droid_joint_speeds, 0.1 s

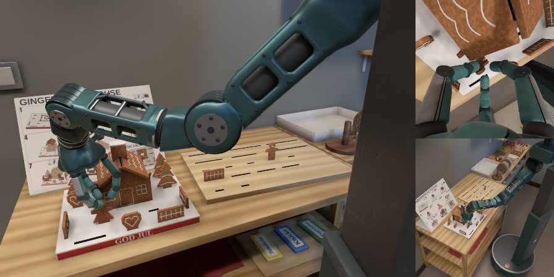R joints -79 37 64 -25 -76 -156, 241 493 92, 9 -22 -97, -64 -76 11, 22, tips 0 -20 152, 17 10 152, -17 10 152. Torso joints 740. Base. Camera -325 243 448, 93 0 -36, -1 -100 -2

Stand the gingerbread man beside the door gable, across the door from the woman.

[0.04, 0.09, 0.51, 0.04, -0.53, -0.24, 0.80, 0.000, 0.000, 0.000, 0.000, 0.000, 0.000, 0.000, 0.000, 0.000, 0.000, 0.000, 0.000, 0.00]
